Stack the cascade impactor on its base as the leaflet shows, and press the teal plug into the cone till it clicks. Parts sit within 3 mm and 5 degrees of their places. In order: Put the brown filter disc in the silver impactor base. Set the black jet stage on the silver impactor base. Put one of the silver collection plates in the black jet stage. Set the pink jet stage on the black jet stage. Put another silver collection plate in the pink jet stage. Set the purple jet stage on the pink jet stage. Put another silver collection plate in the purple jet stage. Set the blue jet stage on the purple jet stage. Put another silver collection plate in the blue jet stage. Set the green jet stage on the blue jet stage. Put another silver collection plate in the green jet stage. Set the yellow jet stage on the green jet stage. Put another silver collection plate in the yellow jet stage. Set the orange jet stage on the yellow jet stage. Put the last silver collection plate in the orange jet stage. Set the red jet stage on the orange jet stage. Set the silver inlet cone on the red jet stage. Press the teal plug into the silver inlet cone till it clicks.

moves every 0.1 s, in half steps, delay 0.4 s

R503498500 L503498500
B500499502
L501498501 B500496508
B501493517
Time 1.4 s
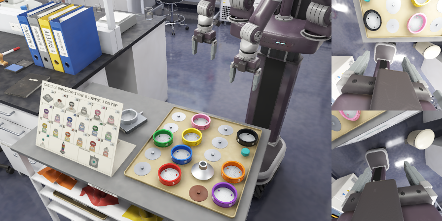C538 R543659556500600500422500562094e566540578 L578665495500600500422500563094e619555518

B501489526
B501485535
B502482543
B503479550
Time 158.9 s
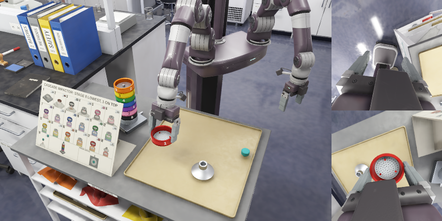C538 R490678440486597480418501558090e519583501 L636696495500600501412500452094e631587541

R458452591503516501500
R453452587501518502500
R449452584500518500500
R447452584500516500500
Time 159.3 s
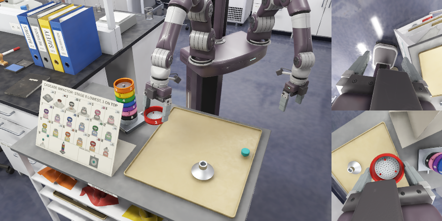C538 R483669459484597481426501567090e520572516 L636696495500600501412500452094e631587541

R442452580503516501500
R438452577503518501500
R434454575501518502500
R433456573501516502500
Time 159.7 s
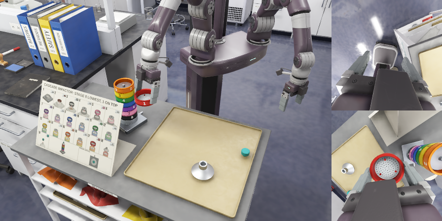C538 R473660477482597483435501576090e520566529 L636696495500600501412500452094e631587541

R436470574501516502500
R440486569501516502500
R460508549501512502500
R480522525
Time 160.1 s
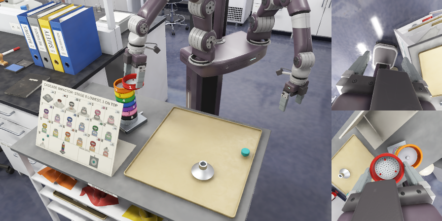C538 R461652491481597486443501582090e519563537 L636696495500600501412500452094e631587541

R495518510
hold
hold
hold
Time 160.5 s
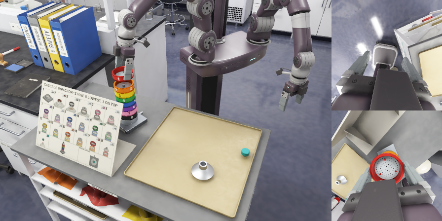C538 R449650504479597488452500588090e516563540 L636696495500600500412500452094e631587541

hold
hold
R501512502
R502526503
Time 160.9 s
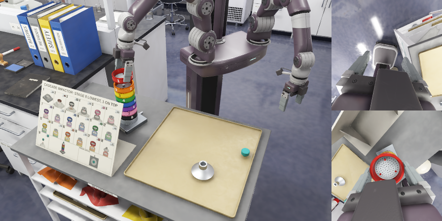C538 R448652505479597489453500588090e514564540 L636696495500600501412500452094e631587541

R502528503
R502520503
R502508503
R502500503500500500514
R502500503500500500500
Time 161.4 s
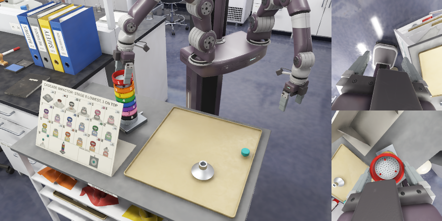C538 R448654504479597489453500588090e513564539 L636696495500600500412500452094e631587541

hold
hold
hold
R501476502
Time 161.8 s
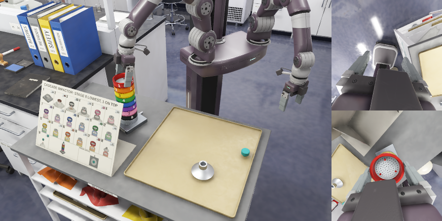C538 R448658505479597489453500588094e512565539 L636696495500600500412500452094e631587541

R503450501
R505424497
R514414489500496500460
R537442465498488501500
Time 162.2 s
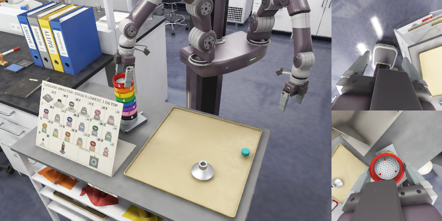C538 R448658505479597489453500588094e512565539 L636696495500600501412500452094e631587541

R560484441498482501500
R569516430498480501500
R571534429498480501500
R570544432497480499500
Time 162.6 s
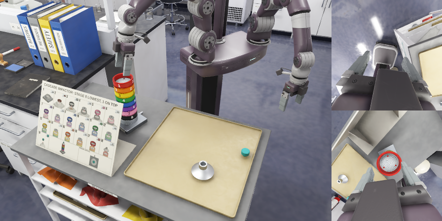C538 R451643502478597488451500587064e518562541 L636696495500600500412500452094e631587541

R570548434497480499500
R570548434497480499500
R570548434497480499500
R570548434496478500500
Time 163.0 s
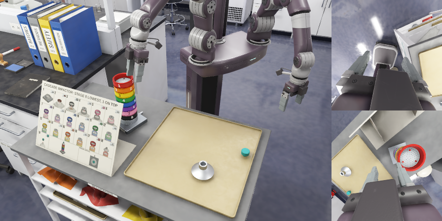C538 R463646489479596485440500580054e523561539 L636696495500600501412500452094e631587541

R570550434496478500500
R570550434496480500500
R571550436497480499500
R570548434497480499500
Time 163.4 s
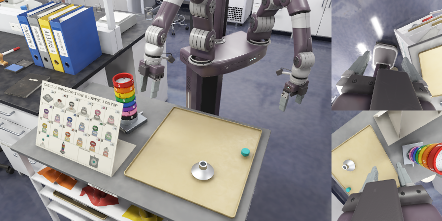C538 R477656475481596481430500571054e524564532 L636696495500600500412500452094e631587541

R570548434494480499500
R570548434494480499500
R570550434496480500500
R571550436496478500500
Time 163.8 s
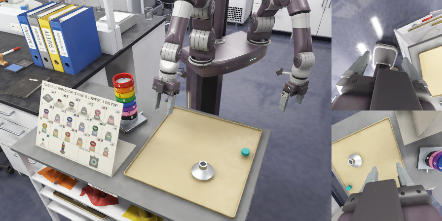C538 R493668458483596477419500558054e525568521 L636696495500600500412500452094e631587541

R570550434496478500500
R570548434497480499500
R568550435497480499500
R566552439496482500500
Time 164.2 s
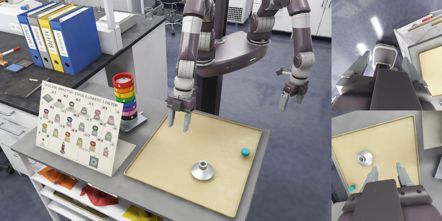C538 R508679444486595473411500546054e528575509 L636696495500600500412500452094e631587541

R558552446496484500500
R541546464497488499500
R524538482497492499500
R511522495
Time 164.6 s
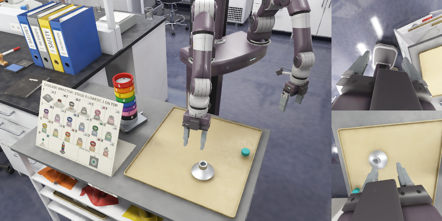C538 R522690429490595471405500533054e533586497 L636696495500600500412500452094e631587541

hold
R501498502
hold
hold
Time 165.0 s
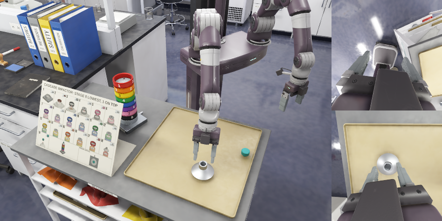C538 R529699422492595469403500526054e537595489 L636696495500600500412500452094e631587542

R498514504
R496528505
R498534504
R499528503
R501514502
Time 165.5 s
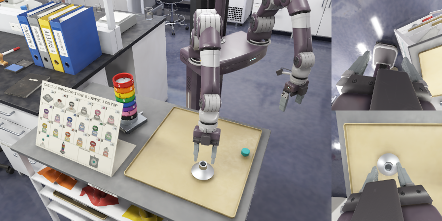C538 R529700422492595468403500525054e537596489 L636696495500600501412500452094e631587541

hold
hold
R500498504500500500468
hold
